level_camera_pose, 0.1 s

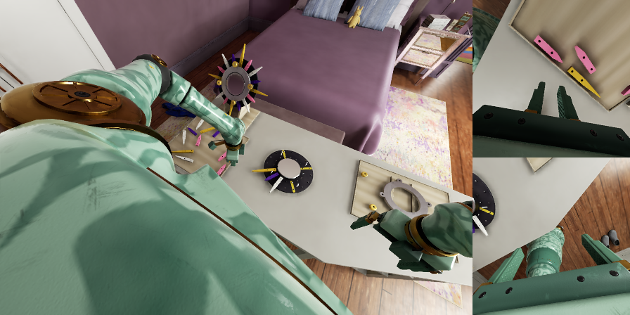R 361 479 49, 0 100 0, 67 0 -74, 110. L -12 658 408, 0 100 0, 8 0 100, 24. Base. Head 48 57. Camera 736, 0 84 54, 100 0 0
R590620262500600500567500426110 L497665352500600500508500600024 B500500500 E500500

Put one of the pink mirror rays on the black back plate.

L492665352499600500472500596024
